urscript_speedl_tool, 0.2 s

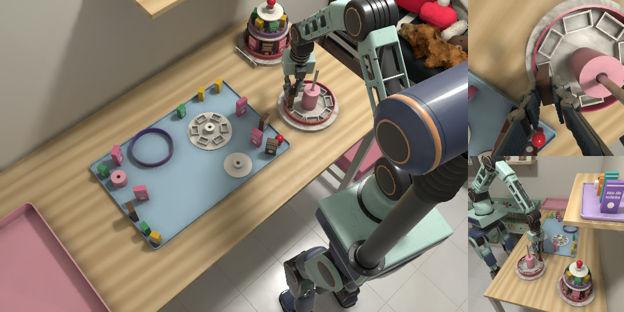R 223 1267 970, -1 100 0, 99 1 10, 18. Base. Camera 1374, 2 87 49, 100 -2 0

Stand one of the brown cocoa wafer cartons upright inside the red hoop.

speedl(in_tool([0.000, 0.001, 0.033, 0.00, 0.00, 0.00]), a=5)
rq_move(223)
set_base([0.000, 0.000, 0.00])
